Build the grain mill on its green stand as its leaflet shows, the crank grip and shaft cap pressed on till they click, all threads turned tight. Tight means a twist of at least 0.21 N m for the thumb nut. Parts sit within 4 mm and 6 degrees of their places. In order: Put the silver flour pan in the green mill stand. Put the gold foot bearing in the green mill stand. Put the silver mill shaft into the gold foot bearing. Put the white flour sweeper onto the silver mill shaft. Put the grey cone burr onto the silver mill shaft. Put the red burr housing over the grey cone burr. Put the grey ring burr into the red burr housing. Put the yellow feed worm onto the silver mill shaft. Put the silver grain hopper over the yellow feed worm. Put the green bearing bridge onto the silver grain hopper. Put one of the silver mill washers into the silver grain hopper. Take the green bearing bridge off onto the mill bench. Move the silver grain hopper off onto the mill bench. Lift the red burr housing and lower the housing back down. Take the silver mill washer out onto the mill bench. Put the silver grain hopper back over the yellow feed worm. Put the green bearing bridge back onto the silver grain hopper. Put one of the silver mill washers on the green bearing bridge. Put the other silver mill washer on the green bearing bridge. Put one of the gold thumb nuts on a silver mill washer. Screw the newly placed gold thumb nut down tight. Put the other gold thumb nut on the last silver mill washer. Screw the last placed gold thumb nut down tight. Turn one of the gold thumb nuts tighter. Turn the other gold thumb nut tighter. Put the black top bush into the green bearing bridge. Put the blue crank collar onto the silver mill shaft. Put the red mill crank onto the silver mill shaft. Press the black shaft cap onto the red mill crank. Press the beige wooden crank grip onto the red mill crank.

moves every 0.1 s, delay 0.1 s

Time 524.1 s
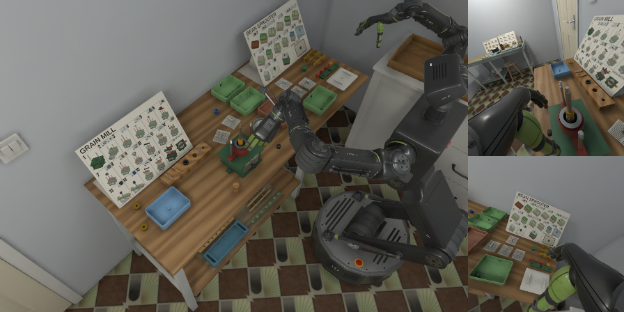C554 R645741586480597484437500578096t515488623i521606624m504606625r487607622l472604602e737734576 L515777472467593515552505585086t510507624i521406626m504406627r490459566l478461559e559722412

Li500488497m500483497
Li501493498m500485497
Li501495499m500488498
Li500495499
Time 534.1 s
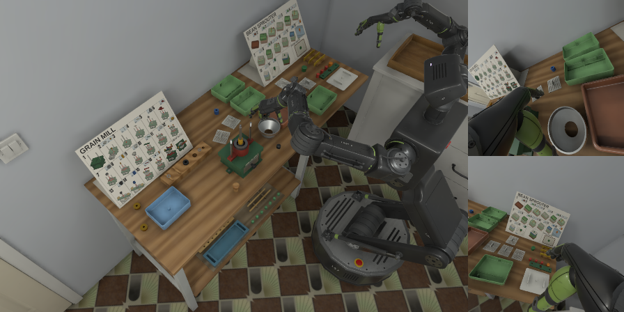C554 R645741587480597484437500578096t515488623i521606624m504606625r487607622l472604602e737734576 L533792515500600500596500473096t507518620i522384620m504380623r490460566l479461560e557727433

L507510501501512500500e498504493
L506507501501510500500e498504494
hold
hold
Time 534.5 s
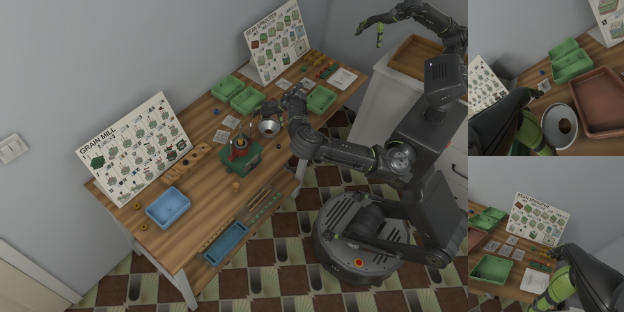C554 R645741587480597484437500578096t515488623i521606624m504606625r487607622l472604602e737734576 L536797517500600500589500455096t507518620i522384620m504380623r490460566l479461560e557729430

L500499499500500500500
hold
L500500499
L500506498
L500512498500500499500
L500515498
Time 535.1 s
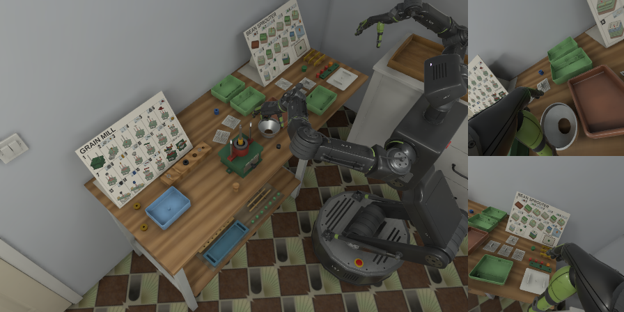C554 R645741587480597484437500578096t515488623i521606624m504606625r487607622l472604602e737734575 L536798517500600500589500455096t507518620i522384620m504380623r490460566l479461560e556729430

L500515499
L501513499
L501510499
L500507499
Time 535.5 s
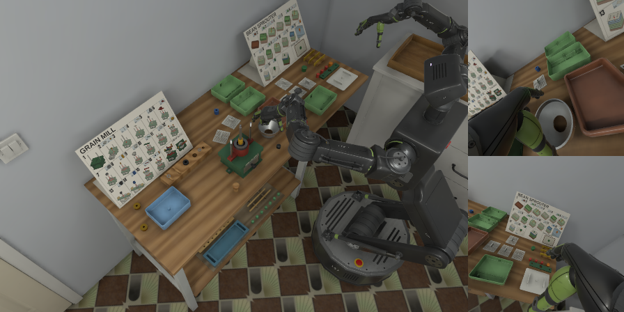C554 R645741587480597484437500578096t515488623i521606624m504606625r487607622l472604602e737734575 L536804517501600500589499455096t507518620i522384620m504380623r490460566l479461560e556733431

L500506499
L500504499
hold
hold
